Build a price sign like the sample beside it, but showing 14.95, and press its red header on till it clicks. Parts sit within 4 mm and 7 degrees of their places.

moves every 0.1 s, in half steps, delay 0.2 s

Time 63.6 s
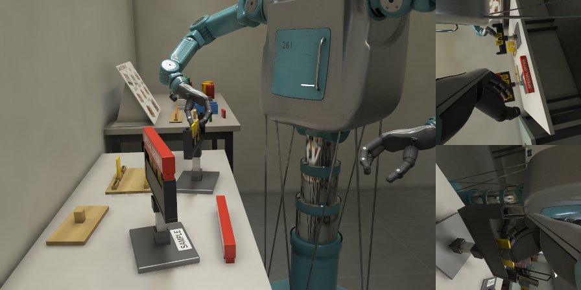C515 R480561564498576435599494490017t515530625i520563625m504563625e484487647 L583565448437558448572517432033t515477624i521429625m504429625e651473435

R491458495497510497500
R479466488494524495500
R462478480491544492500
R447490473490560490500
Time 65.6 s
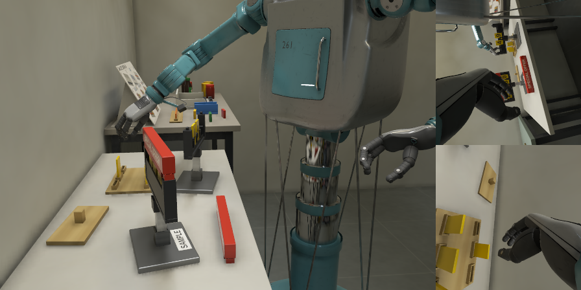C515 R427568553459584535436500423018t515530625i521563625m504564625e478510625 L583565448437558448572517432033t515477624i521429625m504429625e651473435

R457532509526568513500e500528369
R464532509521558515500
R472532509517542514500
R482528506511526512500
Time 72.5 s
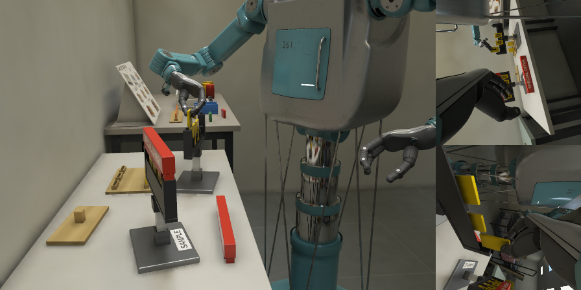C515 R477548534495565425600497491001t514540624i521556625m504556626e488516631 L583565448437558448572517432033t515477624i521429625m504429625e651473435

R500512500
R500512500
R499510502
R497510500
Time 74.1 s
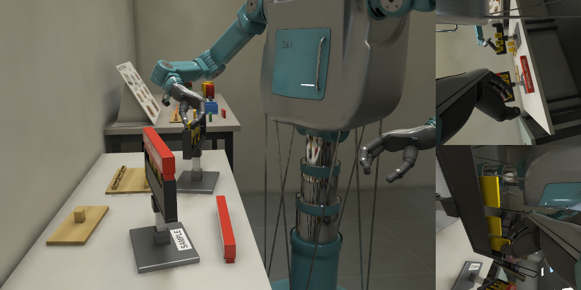C515 R477557534494565424600498491001t514540624i521556625m504556626e490519630 L583565448437558448572517432033t515477624i521429625m504429625e651473435

R500510500
R500512500
R500510500
R500510500
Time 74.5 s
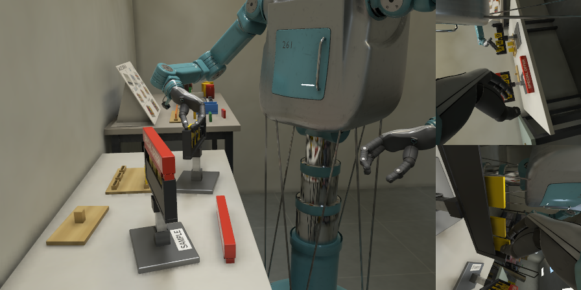C515 R477559534494565424600498491001t514540624i521556625m504556626e491520630 L583565448437558448572517432033t515477624i521429625m504429625e651473435

R500508500
hold
hold
hold
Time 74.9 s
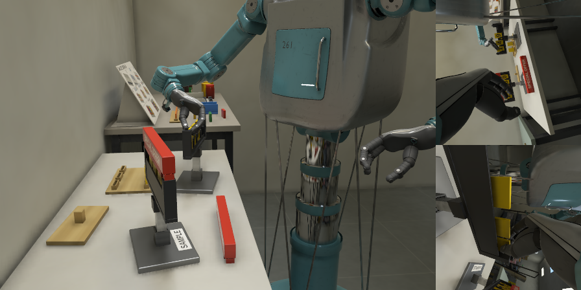C515 R477561534494565424600498491001t514540624i521556625m504556626e491521629 L583565448437558448572517432033t515477624i521429625m504429625e651473435

Rt501507498i500496499m500497499
Rt501500500i500499500m500499500
Rt500499500i500501500m500501500
Rt500499500i500502500m500502500
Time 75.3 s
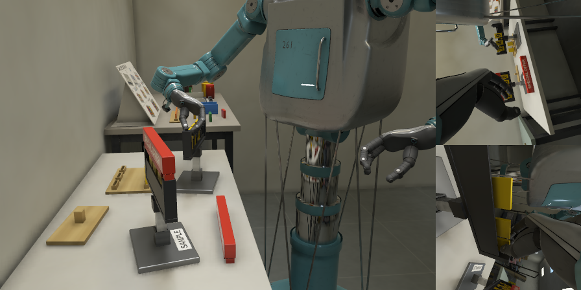C515 R477561534494565424600498491002t515539625i521556626m504556626e491521629 L583565448437558448572517432033t515477624i521429625m504429625e651473435

Rt500499500i500502500m500503500
Rt500498500i500503500m500503500
Rt500493500i500506500m500506500
Ri500505500m500504500
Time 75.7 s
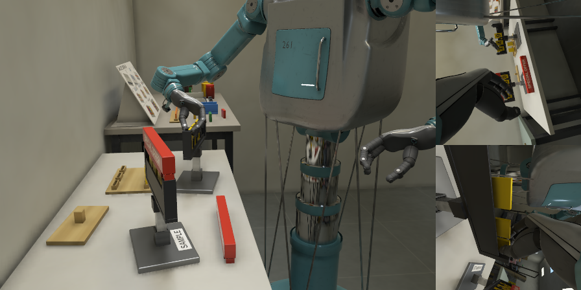C515 R477561534494565424600498491006t515537625i521558626m504559626e491521629 L583565448437558448572517432033t515477624i521429625m504429625e651473435

Ri500503500
hold
hold
hold
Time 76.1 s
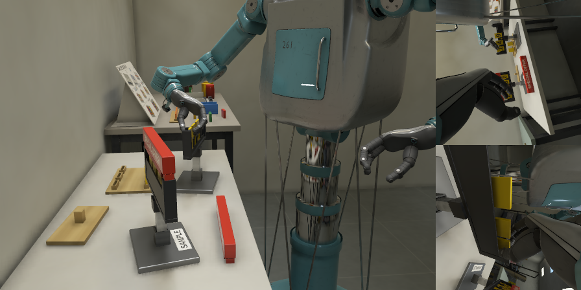C515 R477561534494565424600498491017t515531625i521563626m504563626e491521629 L583565448437558448572517432033t515477624i521429625m504429625e651473435

R500488500
R500466500
R493450499501506498500
R480448496501516496500
R461460491502534491500
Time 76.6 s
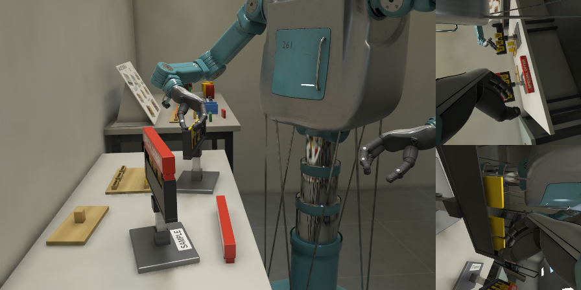C515 R477557534494565425600498490018t515531625i521563626m504563626e491520630 L583565448437558448572517432033t515477624i521429625m504429625e651473435

R439480487502554488500e502488517
R426502484503568487500
R421518483503572490500
R427528485503566493500
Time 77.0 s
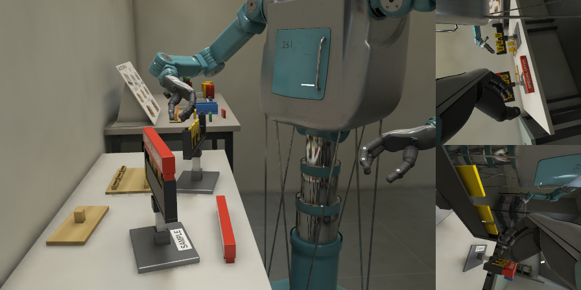C515 R468550532480567429594493467018t515531625i521563626m504563626e490517632 L583565448437558448572517432033t515477624i521429625m504429625e651473435

R439530487501554496500
R455528489500540497500
R468522492500528500500
R479516494500516500500
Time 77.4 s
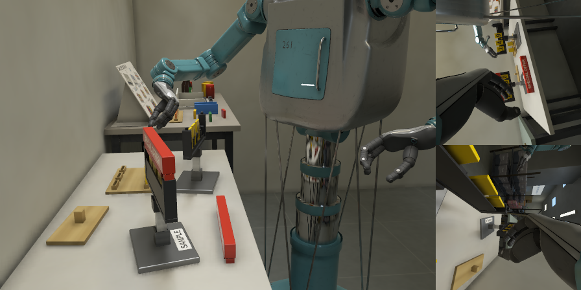C515 R452555530455571445569489428018t515531625i521563626m504563626e491519632 L583565448437558448572517432033t515477624i521429625m504429625e651473435

R488510496500510500500
R493506499
R497502500502502501500
hold
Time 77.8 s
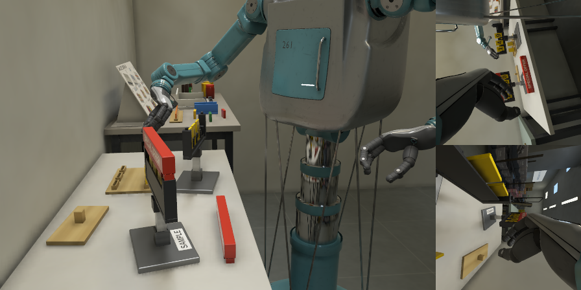C515 R447558529448571453557488419018t515531625i521563626m504563626e492521630 L583565448437558448572517432033t515477624i521429625m504429625e651473435

hold
hold
B497494500
B490485500
